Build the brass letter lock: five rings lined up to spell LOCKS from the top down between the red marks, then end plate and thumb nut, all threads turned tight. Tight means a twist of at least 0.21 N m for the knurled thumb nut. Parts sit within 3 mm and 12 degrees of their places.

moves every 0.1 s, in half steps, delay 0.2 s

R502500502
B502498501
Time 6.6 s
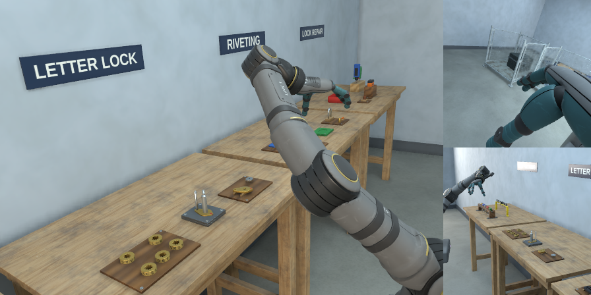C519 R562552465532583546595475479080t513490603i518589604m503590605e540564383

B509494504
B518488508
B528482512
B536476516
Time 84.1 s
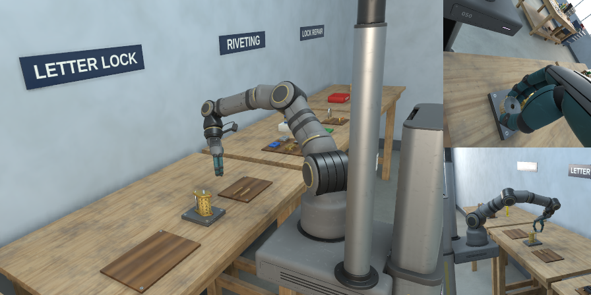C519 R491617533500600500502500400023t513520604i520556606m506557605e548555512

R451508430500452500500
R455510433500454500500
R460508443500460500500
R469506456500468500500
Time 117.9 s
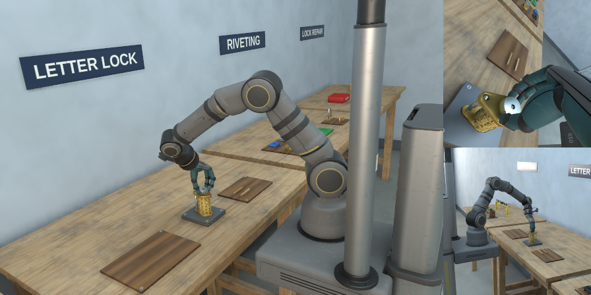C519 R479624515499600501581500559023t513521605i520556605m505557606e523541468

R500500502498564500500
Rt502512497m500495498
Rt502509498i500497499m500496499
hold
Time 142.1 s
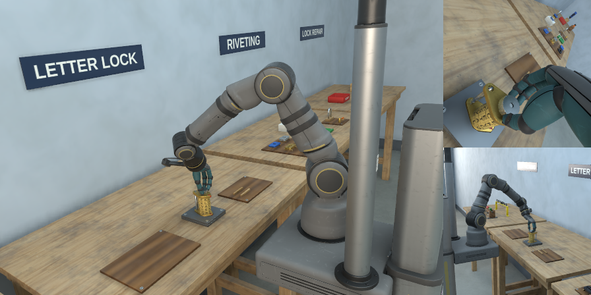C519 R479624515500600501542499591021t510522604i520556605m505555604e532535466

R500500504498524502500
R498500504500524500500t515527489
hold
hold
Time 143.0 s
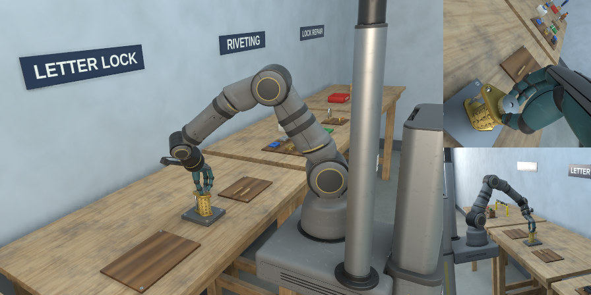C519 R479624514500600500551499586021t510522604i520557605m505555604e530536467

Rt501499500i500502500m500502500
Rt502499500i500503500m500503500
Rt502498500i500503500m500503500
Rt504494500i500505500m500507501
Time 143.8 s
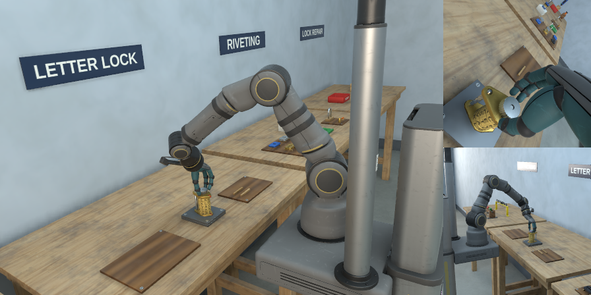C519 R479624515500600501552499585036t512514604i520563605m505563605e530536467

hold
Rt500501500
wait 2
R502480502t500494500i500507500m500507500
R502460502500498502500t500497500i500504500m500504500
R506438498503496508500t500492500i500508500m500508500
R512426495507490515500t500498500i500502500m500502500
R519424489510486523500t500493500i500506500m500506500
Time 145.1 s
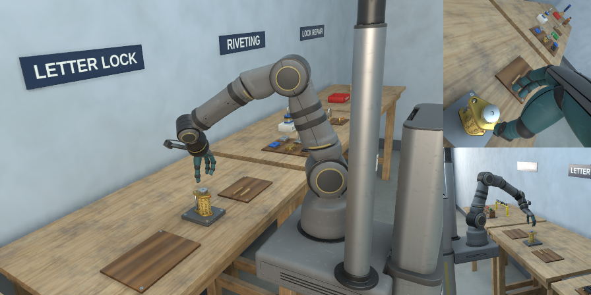C519 R481611514489599505546501589054t513506604i520573605m505573605e544530464

R515468491509488519500t500492500i500508500m500507500
R508480497t500493500
hold
R500496500502498502500
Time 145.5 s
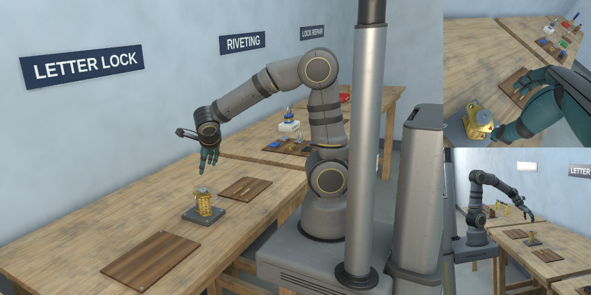C519 R484603512473596510538500593068t513499605i520580605m505579605e558527462

hold
hold
R500500502
hold
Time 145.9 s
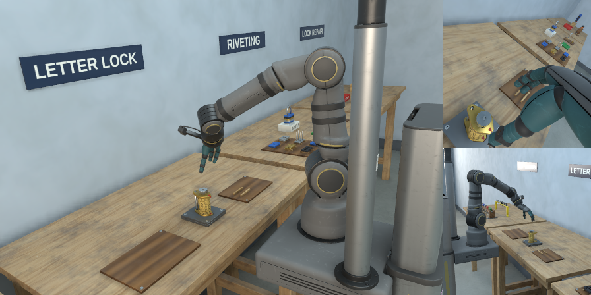C519 R484602511471595511536500593075t513495604i520583605m505582605e560527461

hold
hold
hold
hold
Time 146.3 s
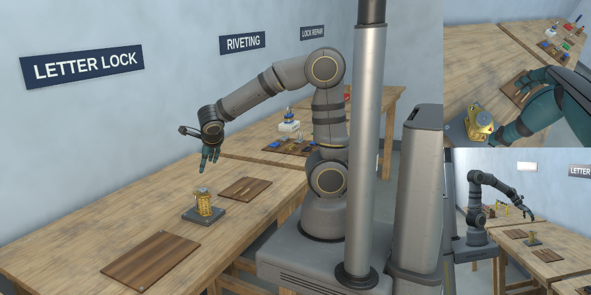C519 R484602511471595511536500593075t513495604i520583605m505582605e561527461

hold
hold
hold
hold
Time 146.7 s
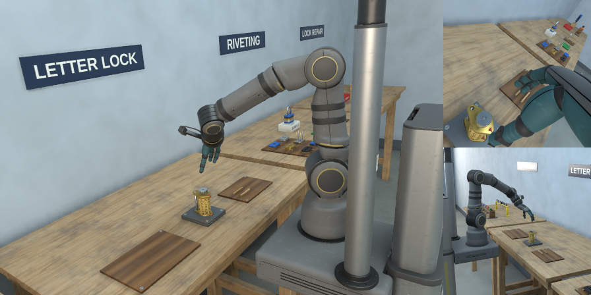C519 R484602511471595511536500593075t513495604i520583605m505582605e560527461

done
